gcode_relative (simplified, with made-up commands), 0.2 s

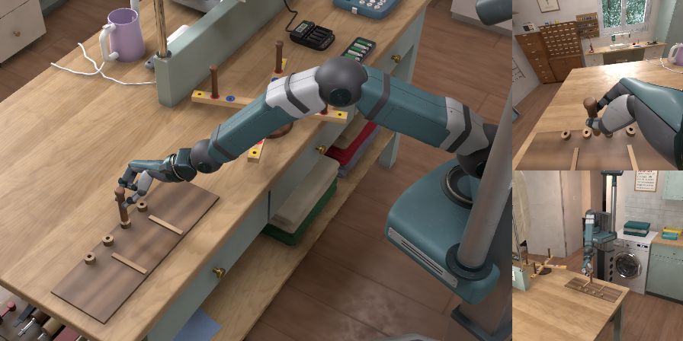R 603 553 140, 3 74 -67, 100 -3 0, 4, tips 15 33 124, 16 59 125, 7 44 63. Camera -441 1053 1358, 53 -46 -71, -65 -76 1

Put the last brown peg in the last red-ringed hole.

G91 G1 X1.1 Y-47.2 Z5.8 A0.0 B0.1 C-3.0 S0.0
